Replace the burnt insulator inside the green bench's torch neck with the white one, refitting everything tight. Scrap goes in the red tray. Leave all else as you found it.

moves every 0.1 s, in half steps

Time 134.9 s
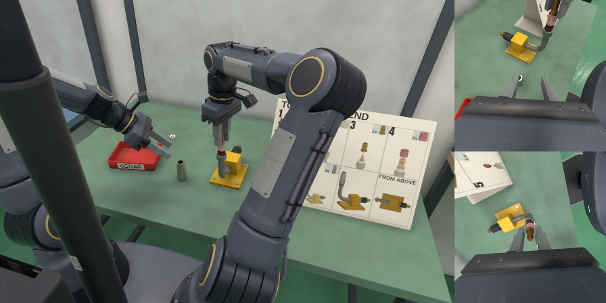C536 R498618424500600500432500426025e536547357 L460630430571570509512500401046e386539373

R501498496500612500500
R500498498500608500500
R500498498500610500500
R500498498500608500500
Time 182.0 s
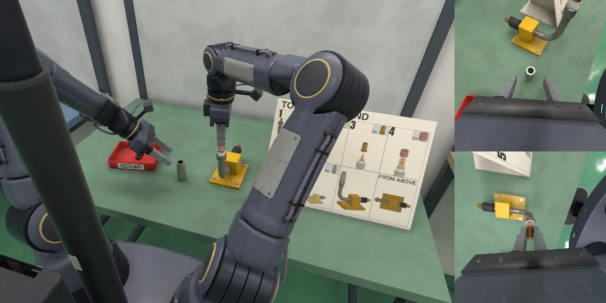C536 R497618424500600500481500402014e539548358 L458642438568573508512500401056e397541385

R503500495500604500500e487492495
R503500495498602498500
R503500495498600498500
R503500495500602498500
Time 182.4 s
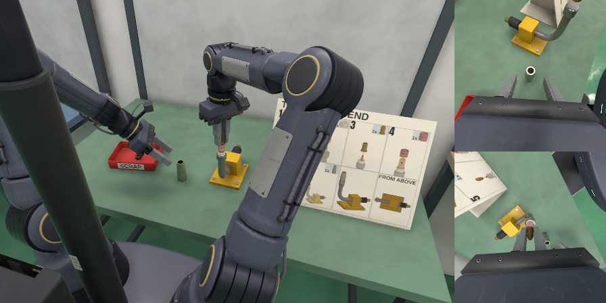C536 R497618424500600500417500444014e535546356 L458642438568573508512500401056e397541385

R503500495500602500500
R503500493500602500500
R503500493498602500500
R501500494498602500500
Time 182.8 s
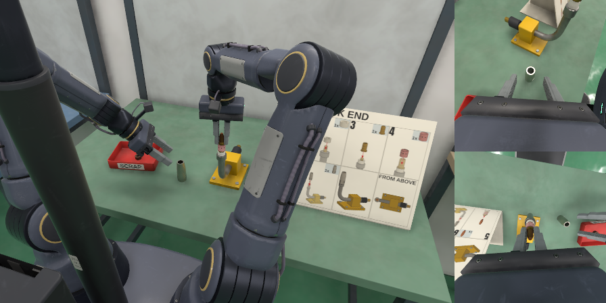C536 R497618424500600501402500519014e531544354 L458642438568573508512500401056e397541385

R501500494498604500500
R501500494498602500500
R501500494498602500500
R501500494498602500500
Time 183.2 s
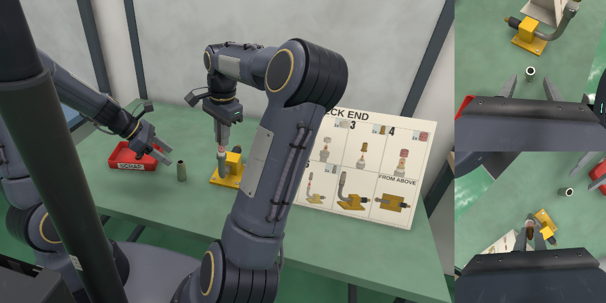C536 R498618424500600500444500583014e527542353 L458642438568573508512500401056e397541385

R501500494500602500500
R499500496500602500500e490496500
R499500496498604500500
R499500496500602500500
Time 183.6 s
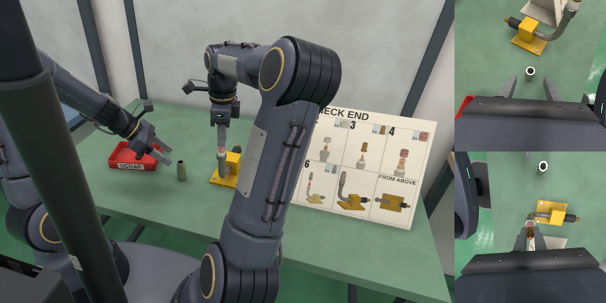C536 R498618424500600500519500598015e525541352 L458642438568573508512500401056e397541385

R499500496500600500500
R499500496500590500500
R499500496500580500500
R500500498500566500500
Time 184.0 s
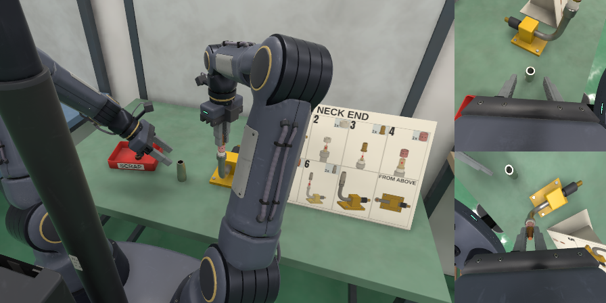C536 R498619424500600500575500567015e521540351 L458642438568573508512500401056e397541385

R500500498500560500500
R502500498500548500500
R502500498500538500500e477496496
R502500498500522500500
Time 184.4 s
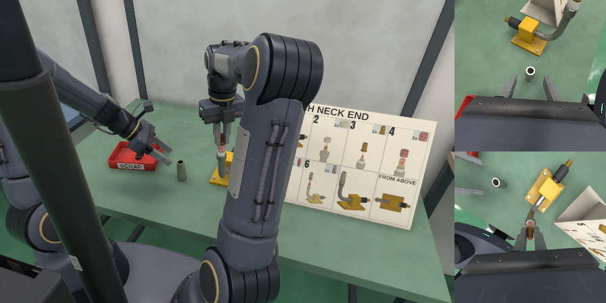C536 R497619424500600500592500539015e518539351 L458642438568573508512500401056e397541385

hold
hold
R500500498500502500514 L502508498
L504520497
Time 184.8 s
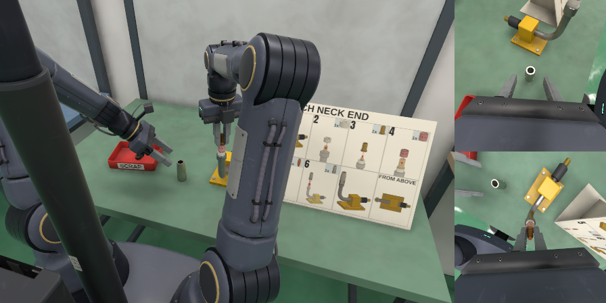C536 R497619424500600500592500538015e517539351 L458644438568573508512500401056e397541386

L510538500
L516550501
L525552501
L531546502
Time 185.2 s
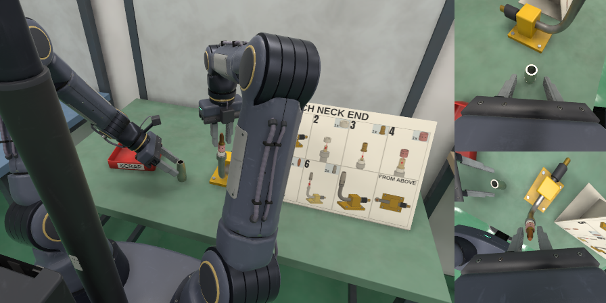C536 R497619424500600500593500538029e517539351 L463654439568573508512500401056e401545395

L529536500
R502496498500500500537 L524528499
R500488498 L518518500
R500478498 L512510500502500500460
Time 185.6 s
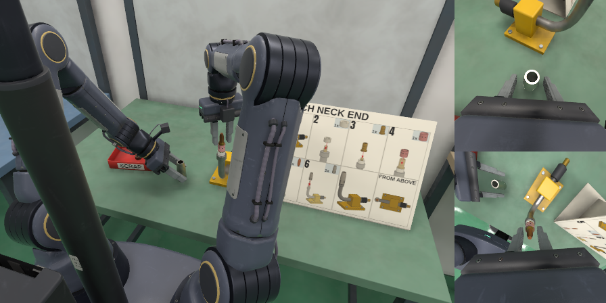C536 R498617424500600500593500537029e517539350 L468660439568573508512500401056e405549402

R502464498 L504504499500500500460
R504450497502500502500 L500500498500500500460
R514442497509504502500 L500498498500500500460
R530444496517506503500
